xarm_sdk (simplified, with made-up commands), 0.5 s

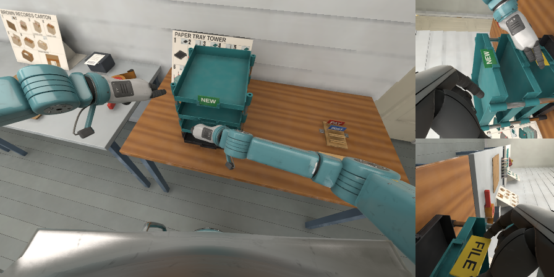R 502 22 152, 71 -5 -70, 17 98 10, 44, tips 15 7 124, 15 88 125, 6 44 68. L 484 191 341, 71 6 -70, -19 98 -10, 57, tips 15 2 124, 15 -96 125, 6 -44 74. Base. Camera 114 2 673, 56 2 -83, 3 -100 0
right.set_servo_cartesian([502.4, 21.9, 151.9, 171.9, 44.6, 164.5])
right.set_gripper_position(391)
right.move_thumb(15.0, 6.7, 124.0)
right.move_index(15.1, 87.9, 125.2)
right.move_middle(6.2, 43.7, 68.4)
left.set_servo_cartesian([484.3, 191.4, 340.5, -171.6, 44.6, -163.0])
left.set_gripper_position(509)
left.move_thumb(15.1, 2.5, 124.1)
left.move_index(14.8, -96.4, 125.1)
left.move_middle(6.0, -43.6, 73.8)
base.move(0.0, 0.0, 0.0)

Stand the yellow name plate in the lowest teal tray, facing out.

right.set_servo_cartesian([507.9, 21.1, 141.6, 171.7, 44.6, 164.5])
right.set_gripper_position(261)
right.move_thumb(15.4, 11.6, 124.0)
right.move_index(15.3, 83.9, 125.3)
right.move_middle(6.2, 43.7, 68.3)
left.set_servo_cartesian([484.3, 190.7, 341.0, -171.6, 44.6, -163.1])
left.set_gripper_position(510)
left.move_thumb(14.7, 3.0, 124.0)
left.move_index(14.9, -96.2, 125.1)
left.move_middle(6.1, -43.7, 73.4)
